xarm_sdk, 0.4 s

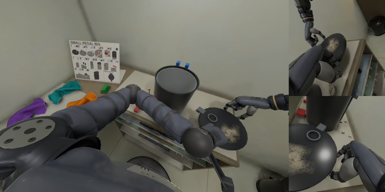R 527 -281 103, -18 10 -98, 46 89 0, 28, tips 14 17 124, 15 76 125, 6 44 74, -10 40 66, -22 39 60. L 329 -173 99, 17 -9 -98, -65 73 -19, 5, tips 15 -31 124, 16 -59 125, 6 -44 74, -10 -40 66, -22 -39 59. Base. Camera 120 31 546, 58 26 -77, 41 -91 0
right.set_servo_cartesian([527.5, -281.0, 102.9, 179.7, -11.6, 152.4])
right.set_gripper_position(250)
right.move_thumb(13.6, 16.8, 124.4)
right.move_index(14.7, 76.5, 125.3)
right.move_middle(6.0, 43.6, 74.2)
right.move_ring(-9.8, 40.1, 66.2)
right.move_little(-21.6, 39.2, 59.7)
left.set_servo_cartesian([329.0, -173.1, 98.6, -169.2, 3.8, -137.5])
left.set_gripper_position(46)
left.move_thumb(15.3, -31.1, 123.9)
left.move_index(15.8, -58.8, 124.7)
left.move_middle(6.2, -43.8, 74.2)
left.move_ring(-10.0, -40.0, 65.9)
left.move_little(-21.5, -39.3, 59.2)
base.move(0.0, 0.0, 0.0)

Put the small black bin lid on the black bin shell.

right.set_servo_cartesian([517.2, -287.1, 163.5, 179.8, -12.3, 146.2])
right.set_gripper_position(234)
right.move_thumb(21.0, 17.3, 124.5)
right.move_index(17.0, 74.9, 125.4)
right.move_middle(5.9, 43.7, 73.7)
right.move_ring(-9.8, 40.9, 66.2)
right.move_little(-21.1, 39.2, 58.9)
left.set_servo_cartesian([341.9, -162.8, 162.4, -169.1, 4.0, -143.5])
left.set_gripper_position(171)
left.move_thumb(15.4, -31.0, 123.9)
left.move_index(11.8, -87.6, 126.6)
left.move_middle(6.1, -43.7, 74.2)
left.move_ring(-10.2, -40.0, 66.1)
left.move_little(-21.5, -39.3, 58.8)
base.move(-0.1, 0.0, 0.0)
